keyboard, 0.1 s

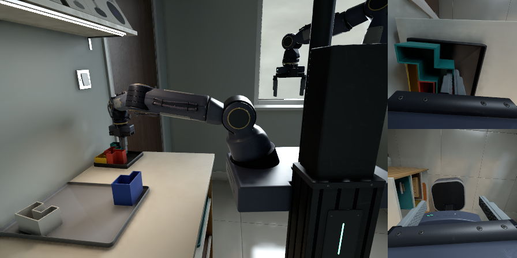R 431 132 1039, 0 100 0, 100 0 -1, 110. L -356 376 1036, 0 100 0, 97 0 -23, 2. Base. Camera 431, -1 27 96, 100 3 0

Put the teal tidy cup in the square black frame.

L> a1 f4 x2
